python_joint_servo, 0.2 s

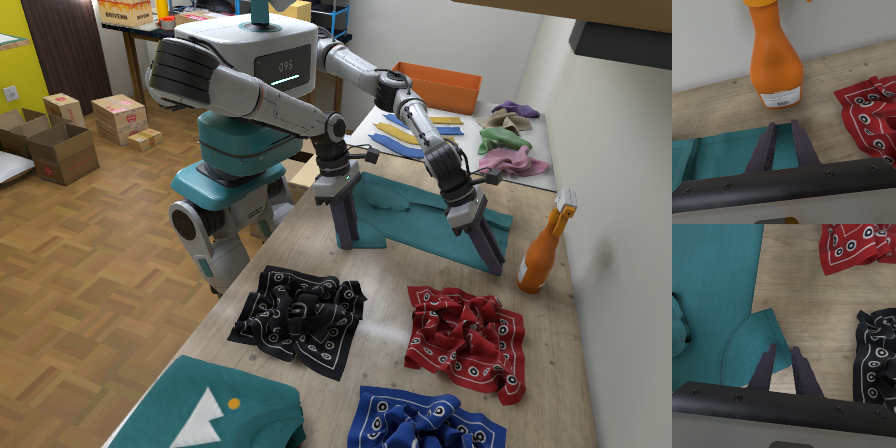R joints 117 34 -126 120 -98 57 -102, 451 -131 877, 30 5 -95, 15 -99 0, 28. L joints 84 -9 -95 35 54 -61 65, 742 8 879, 64 10 -76, 16 -99 0, 28. Torso joints 324. Base. Camera 820 -808 1466, -42 70 -58, 82 57 9
right.servo_j([2.039, 0.588, -2.192, 2.095, -1.719, 0.997, -1.787])
right.gripper.move(0.028)
left.servo_j([1.464, -0.148, -1.653, 0.619, 0.937, -1.072, 1.131])
left.gripper.move(0.028)
torso.move(0.324)
base.move(0.000, 0.000, 0.000)

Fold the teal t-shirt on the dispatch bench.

right.servo_j([2.033, 0.584, -2.195, 2.089, -1.715, 0.996, -1.791])
left.servo_j([1.461, -0.155, -1.652, 0.608, 0.938, -1.069, 1.127])
